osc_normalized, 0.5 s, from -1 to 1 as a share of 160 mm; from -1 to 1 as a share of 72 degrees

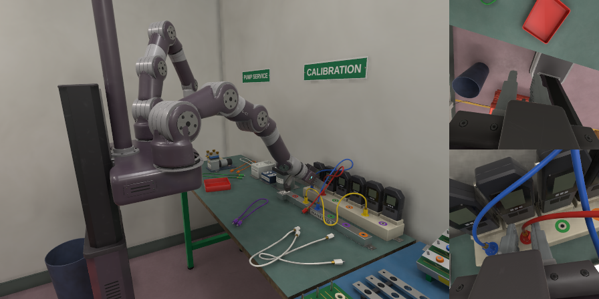R 700 -62 87, 79 -14 -59, -18 -98 0, 23. L 295 397 303, 0 0 -100, 10 -99 0, 23. Base. Camera -95 -831 533, 40 88 -25, 91 -42 -5

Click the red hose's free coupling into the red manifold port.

[-0.417, -0.029, 0.456, 0.107, 0.198, 0.075, 0.52, -0.004, 0.001, 0.001, 0.000, 0.000, 0.000, 0.52, 0.000, 0.000, 0.000]
